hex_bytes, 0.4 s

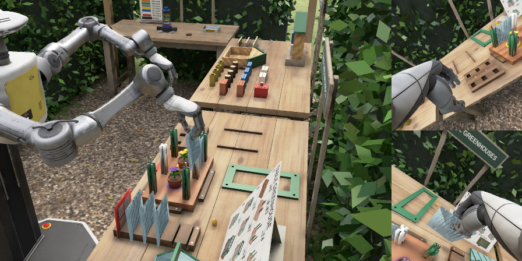R -16 622 1113, 13 99 0, 95 -13 -27, 0, tips 17 43 134, 25 58 135, 6 58 135, -11 57 131. L -157 686 1710, 0 100 -1, -97 1 24, 42, tips 14 -22 134, 25 -80 135, 6 -80 135, -11 -80 132. Base. Camera 926, 0 48 88, 100 1 0

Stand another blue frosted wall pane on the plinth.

9E56397AD72283B808FFF7F47FA7F4800800800800800800800800800800800800800800800983800800800800800800800800800800800800800800800
